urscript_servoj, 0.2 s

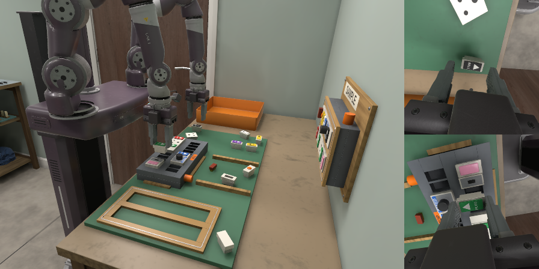R joints -32 8 32 127 -2 13 126, 266 -59 117, 0 -1 -100, -100 2 0, 44. L joints 28 8 41 125 3 7 -128, 261 296 89, 0 -1 -100, -99 11 0, 55. Torso joints 718. Base. Camera 630 -747 481, -29 87 -40, 95 32 3
servoj([-0.5663, 0.1395, 0.5656, 2.2184, -0.0409, 0.2235, 2.2002]) # right
rq_move(136) # right
servoj([0.4912, 0.1318, 0.7159, 2.1773, 0.0543, 0.1226, -2.2271]) # left
rq_move(106) # left
set_torso([0.718])
set_base([0.000, 0.000, 0.0000])

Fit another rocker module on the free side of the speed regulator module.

servoj([-0.5859, 0.1350, 0.5756, 2.2322, -0.0128, 0.2011, 2.1750]) # right
rq_move(163) # right
servoj([0.5374, 0.1560, 0.7206, 2.1592, -0.0334, 0.1055, -2.1916]) # left
set_base([0.000, 0.000, 0.0002])
